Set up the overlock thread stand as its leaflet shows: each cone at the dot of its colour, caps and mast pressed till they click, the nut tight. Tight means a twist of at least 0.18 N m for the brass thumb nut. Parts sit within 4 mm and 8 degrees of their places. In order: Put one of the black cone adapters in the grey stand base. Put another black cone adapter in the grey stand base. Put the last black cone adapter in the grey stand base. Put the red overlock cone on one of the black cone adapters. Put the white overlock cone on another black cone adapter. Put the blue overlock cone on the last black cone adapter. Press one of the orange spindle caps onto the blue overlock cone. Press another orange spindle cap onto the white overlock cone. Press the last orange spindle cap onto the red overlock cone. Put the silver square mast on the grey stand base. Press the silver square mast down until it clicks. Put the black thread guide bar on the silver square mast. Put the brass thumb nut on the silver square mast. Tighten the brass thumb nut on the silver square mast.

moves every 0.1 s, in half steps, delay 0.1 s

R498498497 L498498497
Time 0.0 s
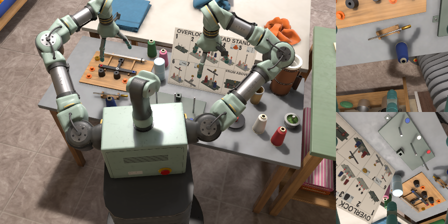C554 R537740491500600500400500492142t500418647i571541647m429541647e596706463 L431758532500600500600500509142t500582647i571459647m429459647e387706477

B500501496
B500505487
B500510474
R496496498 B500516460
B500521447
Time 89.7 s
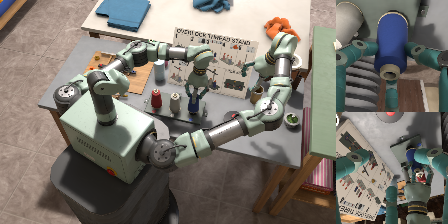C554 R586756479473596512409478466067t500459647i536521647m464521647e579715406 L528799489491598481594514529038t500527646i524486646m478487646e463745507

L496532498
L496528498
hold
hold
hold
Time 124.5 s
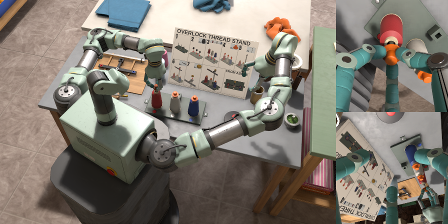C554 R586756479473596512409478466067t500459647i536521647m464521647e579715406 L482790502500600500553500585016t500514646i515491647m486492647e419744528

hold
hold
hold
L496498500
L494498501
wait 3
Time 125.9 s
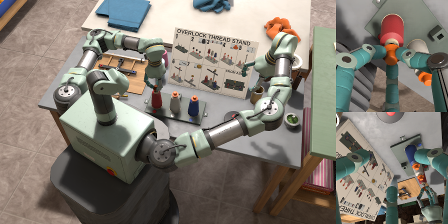C554 R586756479473596512409478466067t500459647i536521647m464521647e579715406 L482792502499600497553503585016t500514646i515491647m486492647e418745528

L497512499
L497512499
L497512499
L497512499
L497512499
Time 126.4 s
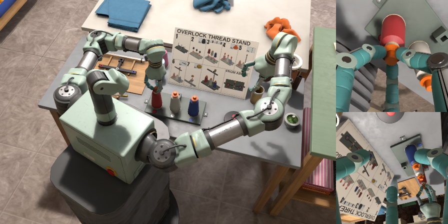C554 R586756479473596512409478466067t500459647i536521647m464521647e579715406 L482795502498600495553505585016t500514646i515491647m486492647e418747528

L497512499
L497512499
L497518499
L497520499
L498498501
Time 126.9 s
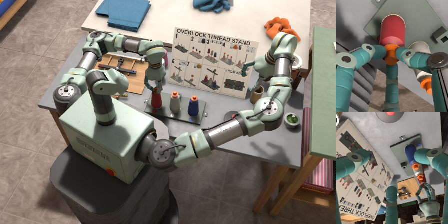C554 R585756479473596512409478466067t500459647i536521647m464521647e579715406 L482796502498600495553505585016t500514646i515491647m486492647e418748528

L497498499
hold
hold
hold
hold
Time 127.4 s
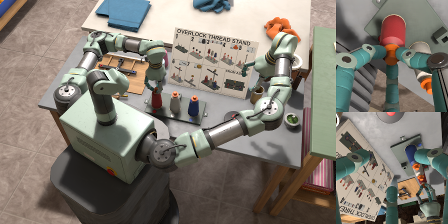C554 R586756479473596512409478466067t500459647i536521647m464521647e579715407 L482796502498600495553505585016t500514646i515491647m486492647e418748528

L497496499
L497492499
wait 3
Lt500480487i471517478m529516477
L497494499t500495495i487507490m512507490
Lt500514500i508496498m492495498
L496490500t500520501i516491500m484490500
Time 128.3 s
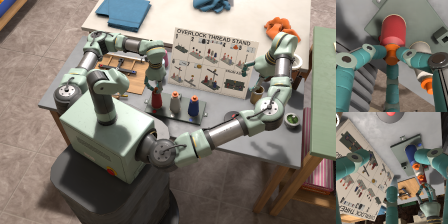C554 R586756479473596512409478466067t500459647i536521647m464521647e579715406 L482796502498600495553505585017t500515645i515492646m485493646e418748528

L495474503t500522502i518489501m482488501
L492464510t500511501i512493501m488492501
L479458539500496500500i504497500m495497500
L466464572500492500500
L452488597500488500500
